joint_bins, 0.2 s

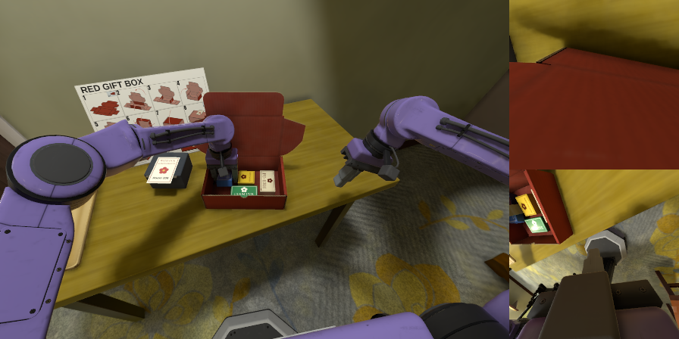R joints 155 80 33 119 -35 -95 71, 422 -294 146, 5 34 -94, -16 -93 -34, 0. L joints 111 1 47 64 -28 -77 59, 581 16 26, 0 0 -100, -16 -99 0, 57. Torso joints 635. Base. Camera 128 -13 569, 66 -11 -75, -16 -99 0

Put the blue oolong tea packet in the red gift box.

128 128 128 128 128 128 128 1 132 128 129 128 131 124 129 146 128 128 128 128
